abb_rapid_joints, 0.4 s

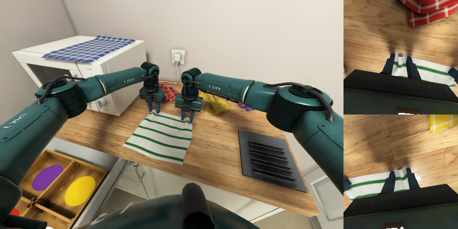R joints 87 2 -98 54 -88 82 -117, 558 1 164, 1 0 -100, -18 -98 0, 31. L joints 83 22 -88 58 -96 86 -155, 596 172 164, 0 1 -100, -19 -98 -1, 31. Torso joints 412. Base. Head 8 42. Camera 110 11 586, 74 10 -67, 14 -99 0
T_ROB_R: MoveAbsJ [87.5,2.3,-97.6,54.5,-87.7,82.1,-117.4], vmax, fine, tool0;
T_ROB_R: g_MoveTo 30.8;
T_ROB_L: MoveAbsJ [83.0,22.4,-87.6,58.0,-95.6,86.5,-155.2], vmax, fine, tool0;
T_ROB_L: g_MoveTo 31.5;
Set_torso [411.7];
Set_base [0.0,0.0,0.0];
Set_head [8.1,42.1];

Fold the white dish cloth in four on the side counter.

T_ROB_R: MoveAbsJ [87.1,1.3,-97.7,52.9,-87.6,82.2,-118.0], vmax, fine, tool0;
T_ROB_R: g_MoveTo 20.5;
T_ROB_L: MoveAbsJ [82.7,22.2,-87.9,58.0,-96.1,86.2,-155.0], vmax, fine, tool0;
T_ROB_L: g_MoveTo 21.1;
Set_head [8.2,42.0];
